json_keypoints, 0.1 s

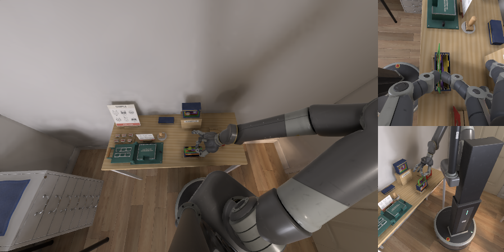R 227 327 192, -30 47 -83, 78 63 7, 0, tips 0 -12 175, 30 94 176, 0 8 177, -30 94 176. Base. Head 40 61. Camera -10 199 939, 37 31 -87, 64 -77 0
{"arm": {"points": [263.0, 270.4, 291.9, 219.2, 320.5, 191.5, 234.8, 333.0, 193.0], "thumb": [0.0, -12.3, 175.0], "index": [30.3, 94.3, 176.0], "middle": [0.0, 7.9, 177.4], "ring": [-30.3, 94.4, 175.9]}, "base": [0.0, 0.0, 0.000], "head": [0.699, 1.064]}

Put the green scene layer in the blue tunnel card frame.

{"arm": {"points": [262.8, 270.7, 261.9, 219.3, 320.6, 161.4, 234.8, 333.1, 162.8], "thumb": [0.0, -6.0, 171.8], "index": [30.3, 95.2, 175.9], "middle": [0.0, -4.0, 172.1], "ring": [-30.3, 94.5, 175.8]}, "base": [-0.2, 0.0, 0.001]}
